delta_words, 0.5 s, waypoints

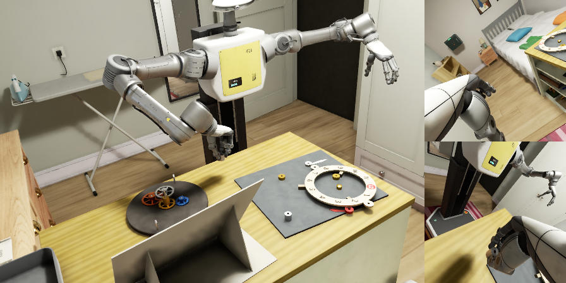R -41 651 1093, 1 100 -1, 64 0 76, 12, tips 16 35 134, 26 62 135, 7 63 135, -11 46 60. L 635 551 1430, 0 100 0, -49 0 87, 104, tips 9 10 133, 25 -112 135, 7 -113 135, -11 -113 131. Base. Camera 762, -5 48 88, 99 11 0

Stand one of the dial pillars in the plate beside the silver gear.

R left 123 down 2 near 8 tipaway 1 cw 14 close 12t500513496i499494498m500493497r500499501 L right 0 tipaway 0 B500500500
